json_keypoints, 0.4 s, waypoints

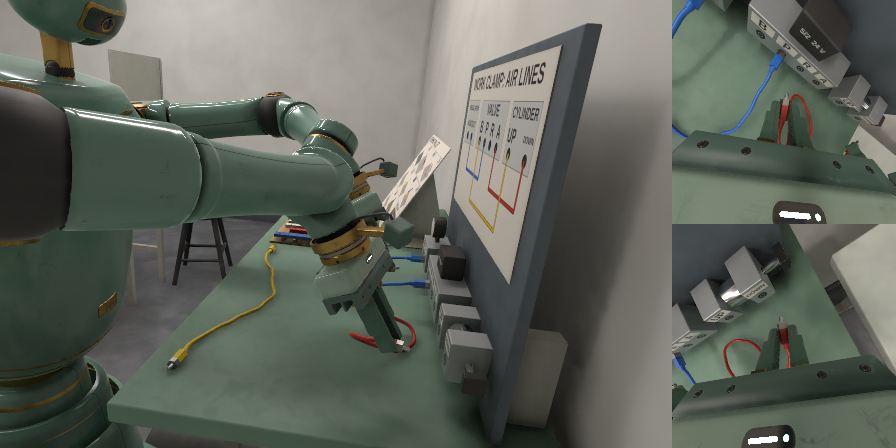R 634 -207 86, 50 -7 -87, -38 -91 -14, 14. L 644 -18 109, 50 -10 -86, 24 -94 25, 14. Base. Camera 557 -655 368, 0 95 -30, 100 2 7
{"right": {"points": [574.8, -198.7, 189.3, 640.7, -191.6, 87.9, 628.1, -222.3, 83.1]}, "left": {"points": [584.3, -6.2, 211.7, 648.4, -34.0, 112.7, 640.5, -2.5, 104.4]}, "base": [0.0, 0.0, 0.000]}

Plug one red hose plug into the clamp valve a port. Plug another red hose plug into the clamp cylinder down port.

{"right": {"points": [596.3, -214.4, 175.5, 659.6, -194.5, 75.0, 657.0, -214.0, 71.5]}, "left": {"points": [615.2, -22.9, 177.9, 672.6, -68.5, 82.3, 674.0, -49.5, 76.2]}, "base": [-0.1, 0.0, 0.000]}
